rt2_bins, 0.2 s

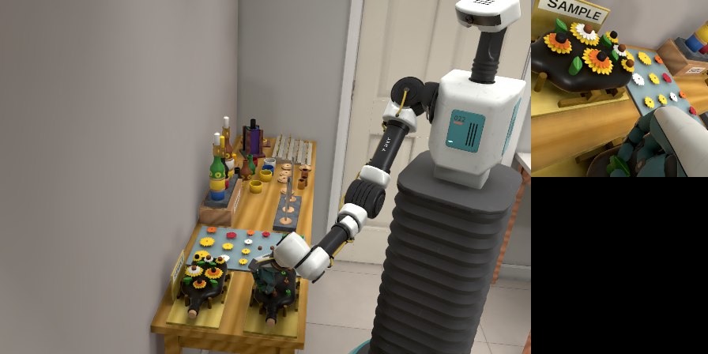R 491 -371 60, 0 0 -100, -41 -91 0, 2, tips 18 35 106, 18 59 107, 6 45 63, -10 43 56, -22 42 51. Base. Camera 1440 233 977, -75 -48 -45, -55 83 4

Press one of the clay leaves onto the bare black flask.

0 128 128 128 128 128 124 255 128 127 129 128 129 128 128 128 128 128 128 128 128 128 128 128 128 128
